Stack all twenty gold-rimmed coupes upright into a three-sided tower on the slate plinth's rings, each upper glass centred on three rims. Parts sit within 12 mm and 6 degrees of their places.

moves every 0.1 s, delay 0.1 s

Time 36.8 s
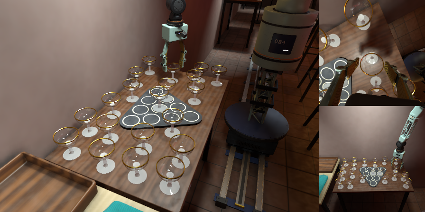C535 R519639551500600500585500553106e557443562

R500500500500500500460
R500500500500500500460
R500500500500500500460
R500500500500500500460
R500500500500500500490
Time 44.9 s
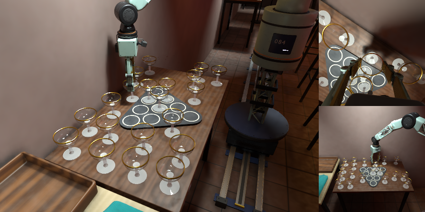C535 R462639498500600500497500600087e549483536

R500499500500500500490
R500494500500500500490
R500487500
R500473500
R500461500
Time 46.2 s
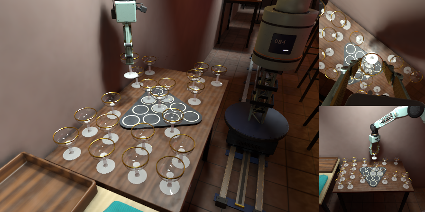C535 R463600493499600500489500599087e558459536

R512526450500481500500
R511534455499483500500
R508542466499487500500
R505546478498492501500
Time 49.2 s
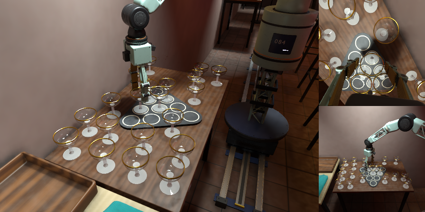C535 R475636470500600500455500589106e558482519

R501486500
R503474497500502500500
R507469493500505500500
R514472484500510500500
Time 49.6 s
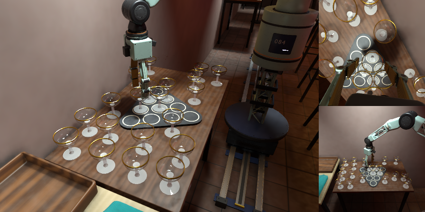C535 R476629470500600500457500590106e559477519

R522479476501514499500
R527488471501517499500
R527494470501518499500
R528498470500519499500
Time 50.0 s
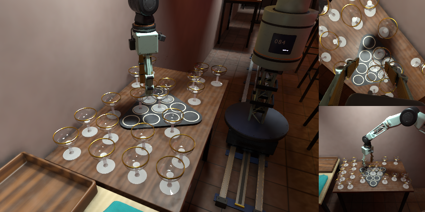C535 R485621460499600500476500597106e565469515

R528499469500519499500
R528499470500518500500
R528499470500518500500
R528500470500518499500
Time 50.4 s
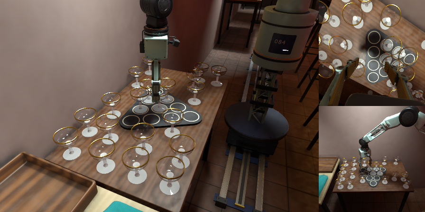C535 R497621447499600500503500600106e572467507

R527500470499518499500
R526502471499518499500
R525505473499516499500
R520511479500512500500
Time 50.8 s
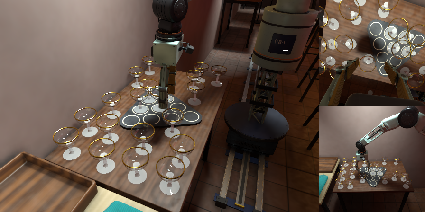C535 R508621436500600500530500595106e579466499

R513517486500508500500
R506516494
R501512498499501499500
R500506500
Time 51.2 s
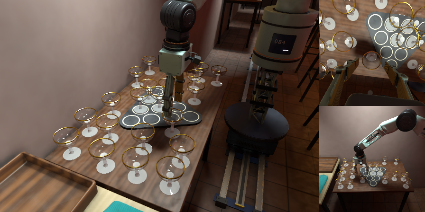C535 R513627431500600501539499592106e581470494

hold
hold
hold
R500508500
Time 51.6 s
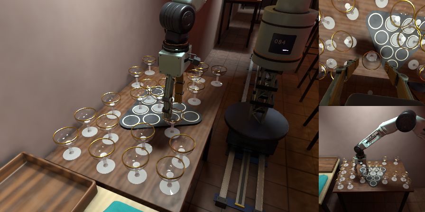C535 R513628430500600500539500592106e581471494

R500516500
R500523499
R500522499
R500518500
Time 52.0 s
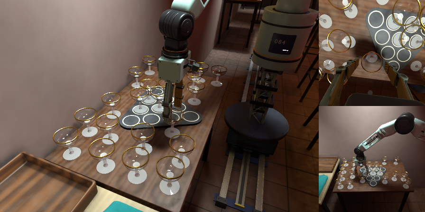C535 R513634430501600501539499592106e580475493

R499512500
hold
hold
hold
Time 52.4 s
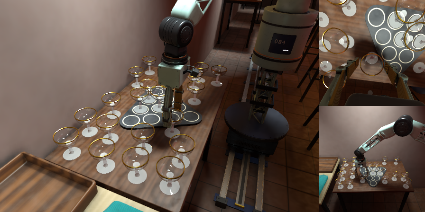C535 R513639430500600500539500592106e579479492

R501500500500500500460
R501501500500500500460
R500500500500500500460
hold
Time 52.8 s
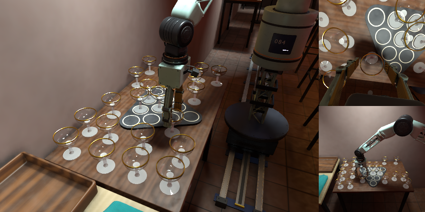C535 R513639430500600500539500592102e579479492

R500500500500500500460
R500501500500500500460
R500500500500500500490
R500495500500500500490
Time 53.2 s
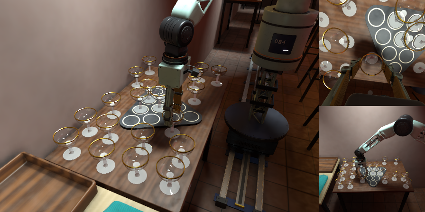C535 R513639430500600500539500592085e579479492

R500489500500500500490
R500476500
R499467500500501500500
R496464503500504500500
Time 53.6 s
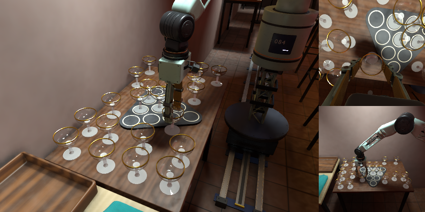C535 R513635430500600500539500592085e580475493

R492469505501509499500
R488480508501514499500
R484490510500517499500
R482498512500518500500
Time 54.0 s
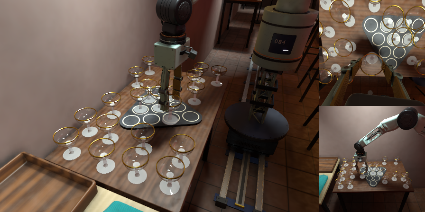C535 R510622432500600500550500587085e580467496

R482500512500519500500
R483501511500519501500
R483503512500519501500
R483504512500519501500
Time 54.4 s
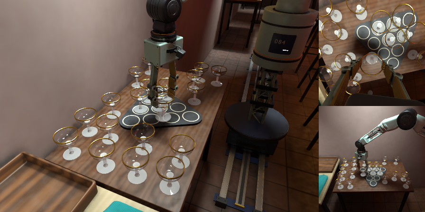C535 R502622437500600500574500568085e576470500

R483504511500518500500
R483505511500518501500
R483507511500518501500
R485508510500516501500
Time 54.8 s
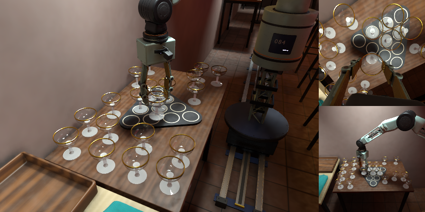C535 R495624442500600500589500545085e572473503

R488509508500513501500
R492509505500509501500
R496507503
R498504501
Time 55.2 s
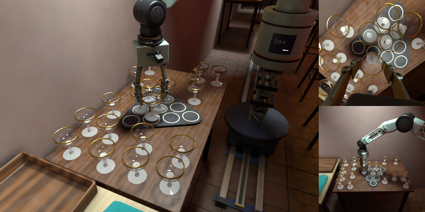C535 R491627445500600500595500530085e569478504

R500501500500500500500
R500499500
hold
R500501501
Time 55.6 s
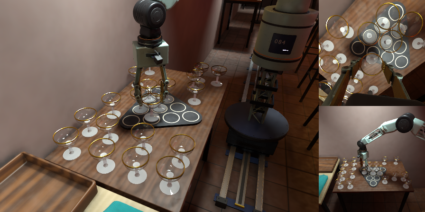C535 R490628445500600500596500529085e569478504

R500502504
R499505508
R498509512
R498512513
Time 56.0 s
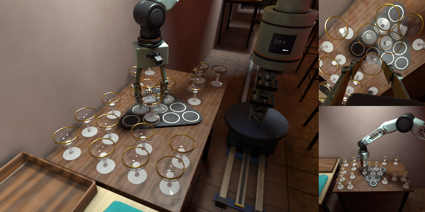C535 R490630447500600500596500530085e568478505

R499513511
R500511507500501500500
R500508503
R500505501
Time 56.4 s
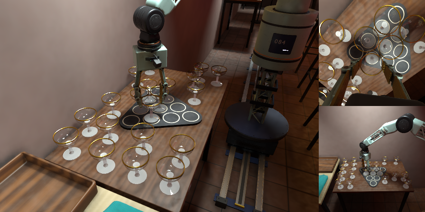C535 R489634451500600500596500529085e566480507

R500502500
R500501500500500500521
hold
hold
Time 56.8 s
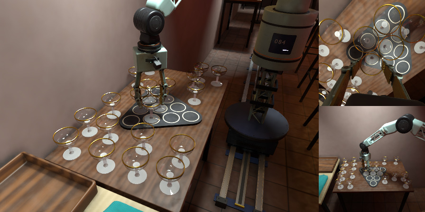C535 R489636451500600500596500529088e566481507

hold
R500500500
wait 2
R500493500
R500485500
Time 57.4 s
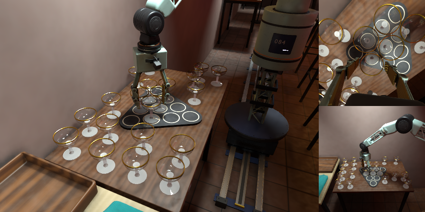C535 R489636451500600500596500529106e566481507

R501471502
R504464505
R512464515
R521472526
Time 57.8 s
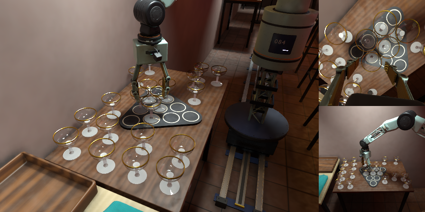C535 R490626452500600500596500529106e568472509

R528484536501501499500
R532492542501502499500
R534499544
R535503545501501498500
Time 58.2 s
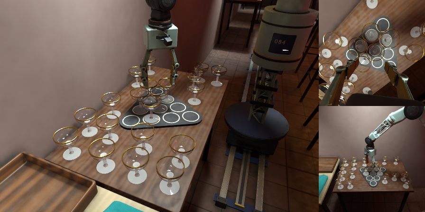C535 R500618465498600499596502528106e573453516

R535505544501501498500
R534505544502502498500
R534504544502502498500
R534505544
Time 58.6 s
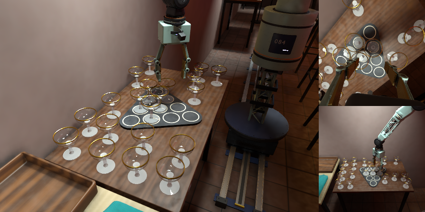C535 R514620484498600499597502526106e576441524

R534505544501501498500
R534506544501502498500
R534505544
R535505544502501498500
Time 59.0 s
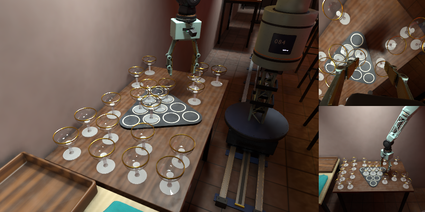C535 R528621502498600498597502523106e578433531

R533505542502502498500
R531505539
R525508533
R520509526
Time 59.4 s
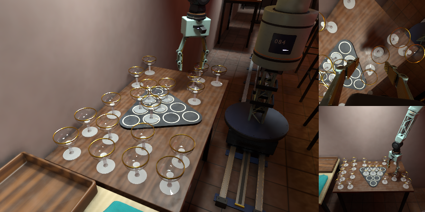C535 R542623519498600499598502521106e578428539

R511510514
R504510505
hold
R500503499501501499500
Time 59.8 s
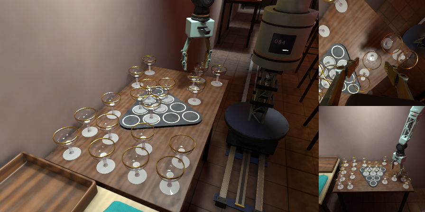C535 R547627527499600499598501521106e576429541

hold
hold
hold
hold
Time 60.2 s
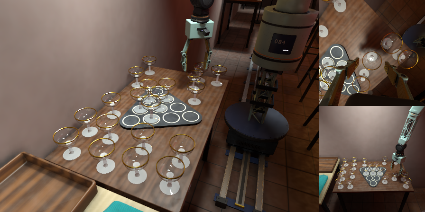C535 R547628526500600500598500521106e575430540

R500508500
R500516500
R500523500
R500522500
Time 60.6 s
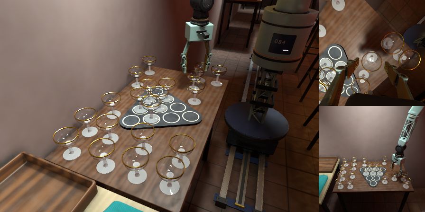C535 R547632526500600500598500521106e573432539

R500518501
R499511500
R500505500
hold
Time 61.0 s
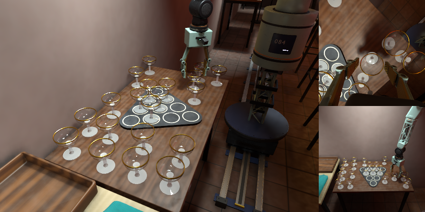C535 R547639526500600500598500521106e570439538

hold
R500499500500500500460
R500500500500500500460
R500500500500500500460
R500500500500500500460
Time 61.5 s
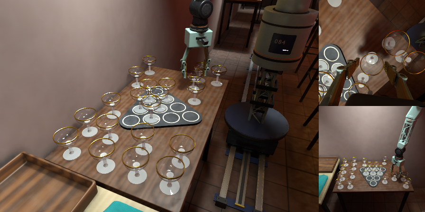C535 R547639526500600500598500521103e569439537

R500500500500500500490
R500500500500500500490
R500499500500500500490
R500495500
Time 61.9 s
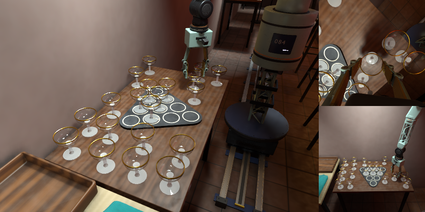C535 R547639526500600500598500521087e569439537

R500488500
R500476500
R499466500
R493463499
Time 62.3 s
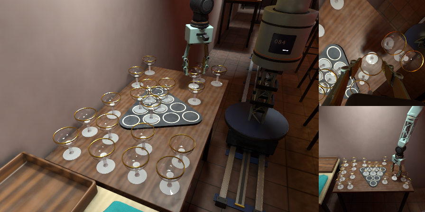C535 R547632526499600500598501521087e572435539

R485467499
R469480497
R454490494
R446500493
